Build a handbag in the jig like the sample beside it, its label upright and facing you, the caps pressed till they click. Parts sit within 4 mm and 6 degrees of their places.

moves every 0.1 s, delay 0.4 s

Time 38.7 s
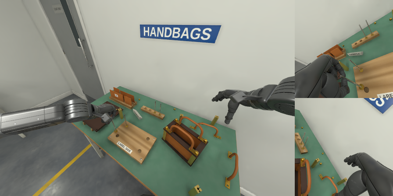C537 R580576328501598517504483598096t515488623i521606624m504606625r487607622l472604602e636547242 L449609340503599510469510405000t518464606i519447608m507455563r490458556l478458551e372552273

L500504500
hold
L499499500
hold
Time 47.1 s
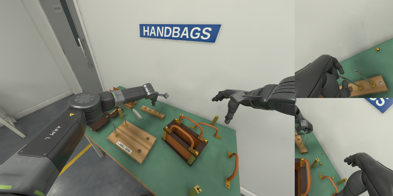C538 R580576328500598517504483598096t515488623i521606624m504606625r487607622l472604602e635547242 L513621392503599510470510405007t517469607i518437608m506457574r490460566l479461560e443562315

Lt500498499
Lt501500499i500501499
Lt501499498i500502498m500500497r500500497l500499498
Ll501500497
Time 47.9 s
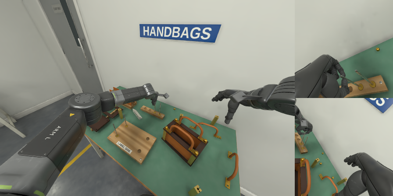C538 R580576328500599517504483598096t515488623i521606624m504606625r487607622l472604602e635547242 L513622392503599510470510405000t518465606i519446608m506457573r490460565l479461559e443562315

L499497499t500495498i500504498m500500497r499499498l500499498
L499495499t501495498m500500497r500499498l500499498
L499490499t501494498i501505497r500499497l500499498
L499485498m500499498l500499498
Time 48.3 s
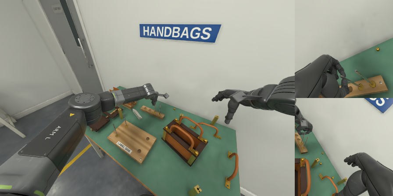C538 R580576328500599517504483598096t515488623i521606624m504606625r487607622l472604602e635547242 L513622392503599510470510405000t517465606i519448608m506456568r491460561l479460555e443562315

L498478496
L496472493t501495498m500499498r500499498l500499498
L494468488
L492469480
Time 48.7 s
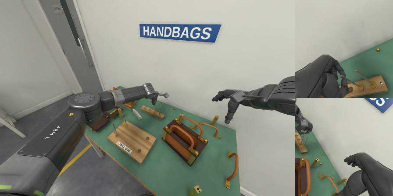C538 R580576328500599517504483598096t515488623i521606624m504606625r487607622l472604602e635547242 L513620392503599510470510405000t517464606i519448608m506456565r490459558l478459553e443561315

L490474472e476479498
L487482465
L485490459
L484498455
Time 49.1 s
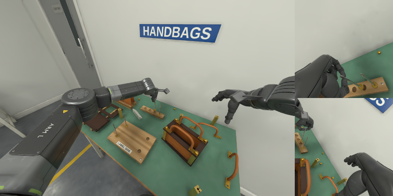C538 R580576328500599517504483598096t515488623i521606624m504606625r487607622l472604602e635547242 L512611390503599510470510405000t517464606i519448608m506455563r490458556l478458551e439556315

L483503452
L483506451e471498492
L482508451e472497491
L482509450
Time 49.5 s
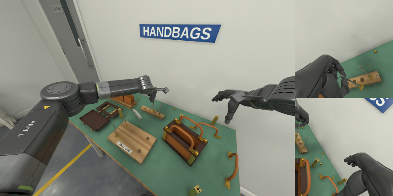C538 R580576328500599517504483598096t515488623i521606624m504606625r487607622l472604602e635548242 L508604378503599510470511405000t517464606i519448608m506455563r490457556l478458551e428550313

L482508450
L483509450
L483508451
L483509451e483503492
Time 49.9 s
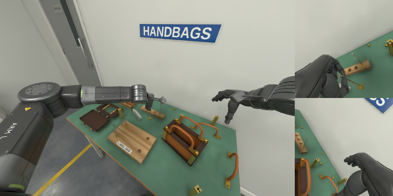C538 R580576328500599517504483598096t515488623i521606624m504606625r487607622l472604602e635547242 L501606358503599510470511405000t517464606i519448608m506455563r490457556l478458551e414549309

L483509452e485503493
Re500498499 L484510454e489504494
L485512460
L487512465
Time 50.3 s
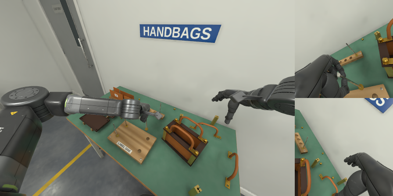C538 R580576328500599517504483598096t515488623i521606624m504606625r487607622l472604602e635548242 L496609342504599510470511405000t517464606i519448608m506455563r490457556l478458551e408551307

L489513473
L493511481
L496509488
L497506494
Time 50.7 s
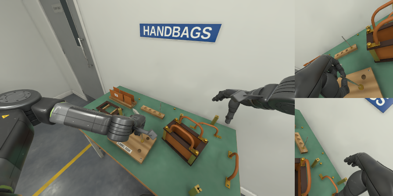C538 R580575328500598517504483598096t515488623i521606624m504606625r487607622l472604602e635547242 L490613325503599510470511405000t517464606i519448608m506455563r490457556l478458551e403553304

L498504497
hold
hold
hold
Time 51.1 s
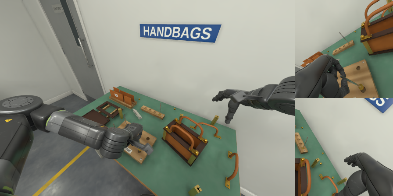C538 R580575328500598517504483598096t515488623i521606624m504606625r487607622l472604602e636547242 L487617317503599510470511405000t517464606i519448608m506455563r490457556l478458551e401557304

hold
hold
hold
hold
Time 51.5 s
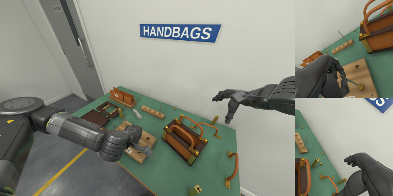C538 R580575328500598517504483598096t515488623i521606624m504606625r487607622l472604602e635547242 L487619316503599510470510405000t517464606i519448608m506455563r490457556l478458551e401558303

L498500500
hold
hold
L499500500
L499501500
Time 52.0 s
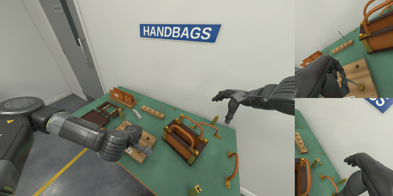C538 R580575328500598517504483598096t515488623i521606624m504606625r487607622l472604602e635547242 L487619316503599510470510405000t517464606i519448608m506455563r490457556l478458551e401558303

L499502500
L499502499
L499502499
hold
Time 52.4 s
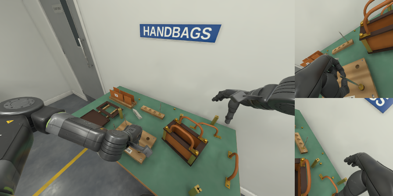C538 R580575328500598517504483598096t515488623i521606624m504606625r487607622l472604602e635547242 L487619316503599510470510405000t517464606i519448608m506455563r490457556l478458551e401558303

hold
hold
L499502500
L499504500t501496499i500504498
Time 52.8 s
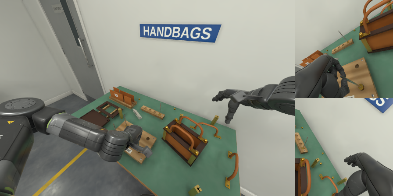C538 R580575328500598517504483598096t515488623i521606624m504606625r487607622l472604602e635547242 L487620316503599510470510405000t517464606i519448608m506455563r490457556l478458551e401559303

Lt500499499i500501499
Lt500501500i500499500
Lt500501500i500499500
Lt500502500i500498500
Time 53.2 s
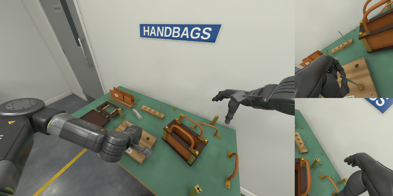C538 R580575328500598517504483598096t515488623i521606624m504606625r487607622l472604602e635547242 L487621316503599510470510405000t517464606i519448608m506455563r490457556l478458551e401559303

Lt500502500i500498500
Lt500506501i500493500m500500502r500501502l500501501
Lt500505500i499492499m500501506r500503503l501503503
Lt500502499m500502507r500501506l501502506
Lt500499499m500501507r500501504l500501503
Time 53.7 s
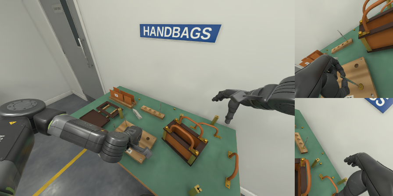C538 R580575328500598517504483598096t515488623i521606624m504606625r487607622l472604602e635547242 L487621316503599510470510405001t517466607i519445609m506455563r490457556l478458551e401560303

Lm500500505l500500502
Lr500500502l500500502
Lm500500502r500500502
Lr500500502
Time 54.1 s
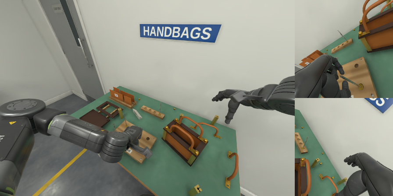C538 R580575328500598517504483598096t515488623i521606624m504606625r487607622l472604602e635547242 L487621316503599510470510405008t517470606i518437608m506457569r490460561l479460555e401560303

Lr500500502l500500502
Lr500500502
Lr500500502l501500501
Ll501500501
L499493499
L499480499e500484500
L503468507e501475501
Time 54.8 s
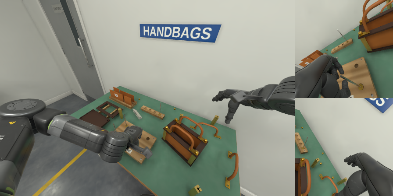C538 R580575328500598517504483598096t515488623i521606624m504606625r487607622l472604602e635547242 L487621316503599510470510405007t517469606i518437608m506457574r490460565l478460559e401560303

L509462519e505472502
L516469533e510478505
L522483545e517488509
L526498552e525498513
L527502555e526502513
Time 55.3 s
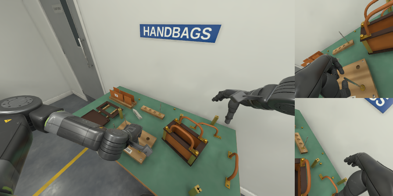C537 R580576328501598517504483598096t515488623i521606624m504606625r487607622l472604602e636547242 L487615316503599510470510405007t517469606i518437608m506457574r490460566l479460560e401555303

L527503555e529504513
L527503554e530503512
L527506554
L527504555
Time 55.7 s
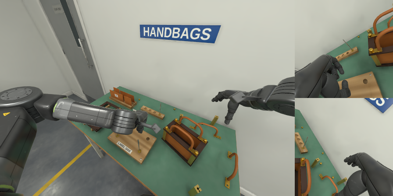C537 R580576328501598517504483598096t515488623i521606624m504606625r487607622l472604602e635547242 L495608332503600509470510405007t517469606i518437608m506457574r490460566l479460560e407550306

L527505555
L527504554e543507509
L526504552
L524504549501500500500
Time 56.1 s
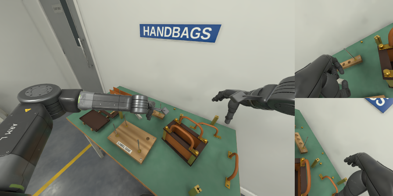C538 R580576328501599517504483598096t515488623i521606624m504606625r487607622l472604602e635547242 L505609353503600509470509405007t517469606i518437608m506457574r490460566l479460560e419551311

L520503541
L514502529
L508501517
hold
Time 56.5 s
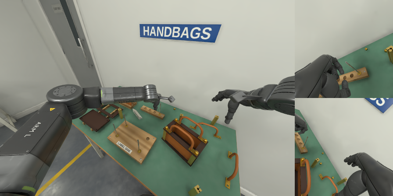C538 R580576328501599517504483598096t515488623i521606624m504606625r487607622l472604602e635547242 L517611376503600509470509405007t517469606i518437608m506457574r490460566l479460560e438555315

L500499501
hold
hold
L499509499
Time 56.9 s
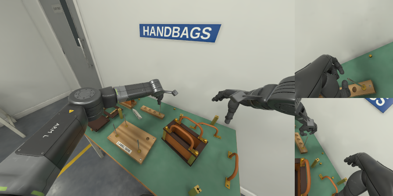C538 R580576328500599517504483598096t515488623i521606624m504606625r487607622l472604602e635547242 L522612386503600509470509405007t517469606i518437608m506457574r490460566l479460560e447557315

L499518499
L499524499e504511499
L499521500
L499512499
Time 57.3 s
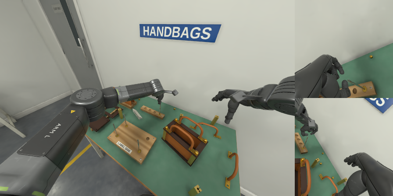C538 R580575328501598517504483598096t515488623i521606624m504606625r487607622l472604602e635547242 L522612387503600509470510405007t517469606i518437608m506457574r490460566l479460560e447557315

L499505498
hold
Lt500497500i500503500
Lt500495500i500505500
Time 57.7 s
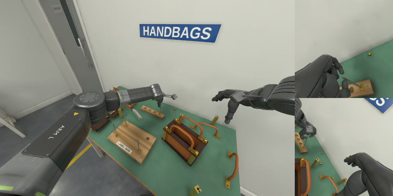C538 R580576328500599517504483598096t515488623i521606624m504606625r487607622l472604602e635547242 L522621387503600509470510405007t517469606i518437608m506457574r490460566l479460560e448561314

Li500505500
Li500505500
Li500505500
Lt500499500i500505500
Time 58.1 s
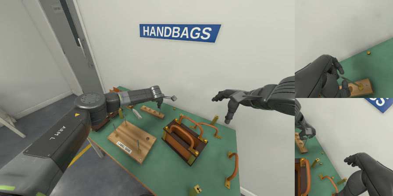C538 R580576328500599517504483598096t515488623i521606624m504606625r487607622l472604602e635547242 L522622386503600509470510405006t517469606i518437608m506457574r490460566l479460560e448562315

Lt501498500i501505500
Lt500501500i500501499
Lt501499499i501502498m500500499r500500499l500500499
Lt500498498m500500497r500500497l500500497
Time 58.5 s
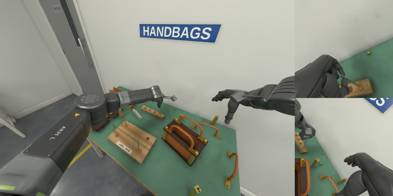C538 R580576328500599517504483598096t515488623i521606624m504606625r487607622l472604602e635547242 L522622386503600509470510405000t517464606i518444608m506457574r490460566l479460560e448562314

Lt500497498i500503498
Li500503499m500500497r500500497l500500498
Lm500500497r500500497l500500498
Lm500500497l500499498
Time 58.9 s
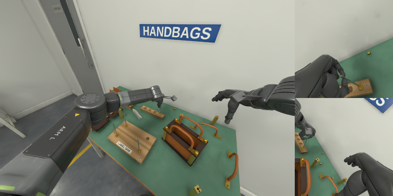C538 R580576328500599517504483598096t515488623i521606624m504606625r487607622l472604602e635547242 L522621386503600509470510405000t517465606i519446608m506457574r490460566l479460559e448562315

Lm500500497r500499498l500499498
Lt501497499m500499498
L499498500t501496498i501504498m500499498r499499498l500500498
L499496500t501495498m500499498l500499498
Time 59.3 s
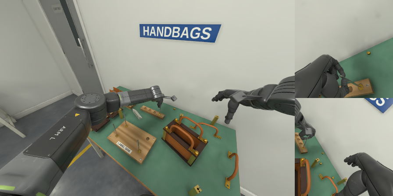C538 R580576328500599517504483598096t515488623i521606624m504606625r487607622l472604602e635547242 L522622386503600509470510405000t517464606i519447608m506457569r490460561l479460556e448562314

L499491499m500499497r500499498l500499498
L498486497r500499498
L496481493
L494477489
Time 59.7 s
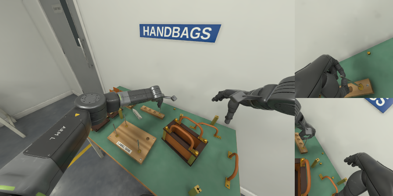C538 R580576328500599517504483598096t515488623i521606624m504606625r487607622l472604602e635547242 L522621387503600509470510405000t518464606i519447608m507456566r490459559l478459553e448562314

L492475484m500500499r500499499l500500499
L489477477e478482500
L486481470
L482486464
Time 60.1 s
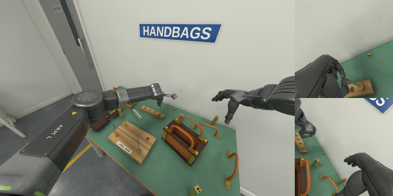C538 R580576328500599517504483598096t515488623i521606624m504606625r487607622l472604602e635547242 L521615385503599510470510405000t518464606i519447608m507455563r490458557l478458552e445558315

L481492460
L479497457
L479499455e470493494
L479501455e471493493
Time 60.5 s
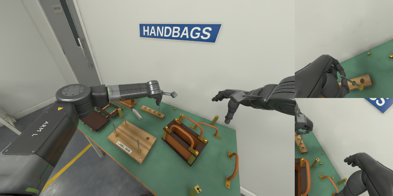C538 R580575328500599517504483598096t515488623i521606624m504606625r487607622l472604602e635547242 L517608375503599510470511405000t518464606i519447608m507455563r490457556l478458551e435552314

L479502455
L480504456
L481507459
L482511462
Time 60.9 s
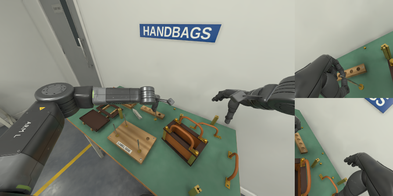C538 R580575328500599517504483598096t515488623i521606624m504606625r487607622l472604602e635547242 L511607361503599510470511405000t518464606i519447608m507455563r490457556l478458551e426551313

L485514468e488506496
L488516475e491507497
L492516482e494508498
L494515488e497508499
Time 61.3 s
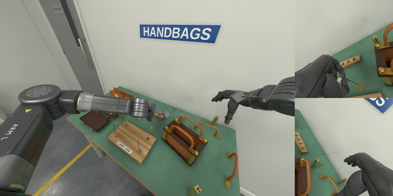C537 R580576328500599517504483598096t515488623i521606624m504606625r487607622l472604602e635547242 L504610345503599510470511405000t518464606i519447608m507455563r490457556l478458551e417551311

L496512494
L498508498
L499503499
hold
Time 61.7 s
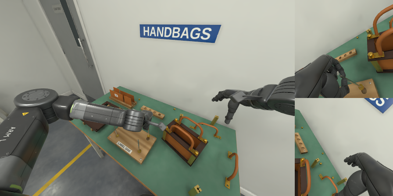C537 R580576328500598517504483598096t515488623i521606624m504606625r487607622l472604602e635547242 L500616336503599510470510405000t518464606i519447608m507455563r490457556l478458551e412554309

hold
hold
hold
hold
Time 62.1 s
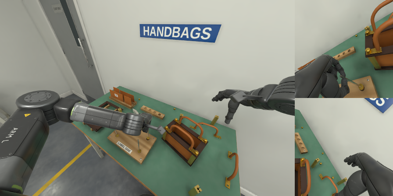C538 R580575328500598517504483598096t515488623i521606624m504606625r487607622l472604602e635547242 L499619335503599510470510405000t518464606i519447608m507455563r490457556l478458551e412556309

L498499500
hold
L498500500
L498500499
hold
L498500499
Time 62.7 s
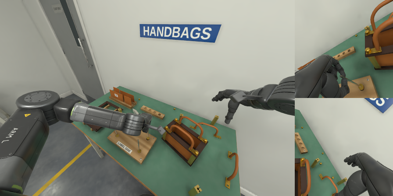C538 R580575328500598517504483598096t515488623i521606624m504606625r487607622l472604602e635547242 L499619335503600510470510405000t518464606i519447608m507455563r490457556l478458551e412556309

hold
L499501499
L499502499
L499503499
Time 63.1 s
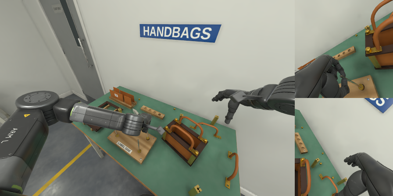C538 R580575328500598517504483598096t515488623i521606624m504606625r487607622l472604602e635547242 L499619335503599510470510405000t518464606i519447608m507455563r490457556l478458551e412556309

hold
hold
hold
L499501500
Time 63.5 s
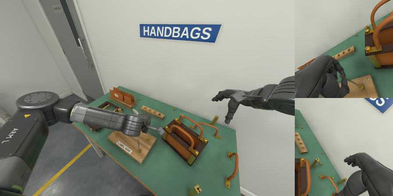C538 R580575328500598517504483598096t515488623i521606624m504606625r487607622l472604602e635547242 L498620335503599510470510405000t518464606i519447608m507455563r490457556l478458551e412557309

L499503500t500497499i500503498
Lt500499500i500501500
Lt500501500i500499500
Lt500501500i500499500
Lt500502500i500498500
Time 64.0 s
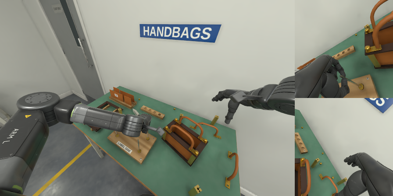C538 R580575328500598517504483598096t515488623i521606624m504606625r487607622l472604602e635547242 L498621335503600509470510405000t518464606i519447608m507455563r490457556l478458551e412557309

Lt500503500i500498500
Lt500506500i499493499m500501502r500501501l500501501
Lt500504500i499492500m500501506r500502504
Lt500501500m500502507r500501503l501502505
Lm500501507r500501506l501501504
